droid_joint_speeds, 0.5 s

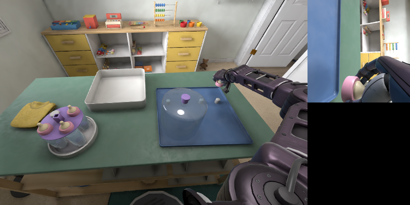R joints 78 81 -94 67 72 -26 -22, 497 -629 95, 12 -59 -80, 98 20 0, 39, tips 13 13 104, 18 65 105, 3 64 105, -11 59 102, -23 61 92. Torso joints 590. Base. Head -24 47. Camera 123 -36 547, 62 -27 -73, -40 -92 0

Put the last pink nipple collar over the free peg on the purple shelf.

[0.16, 0.08, 0.21, 0.70, -0.28, -0.44, 0.22, 0.70, 0.000, 0.000, 0.000, 0.000, 0.000, 0.000, 0.000, 0.000, 0.000, 0.000, 0.000, 0.000, 0.000, 0.000, 0.000, 0.000, 0.000, 0.000, 0.000, 0.00, 0.00]
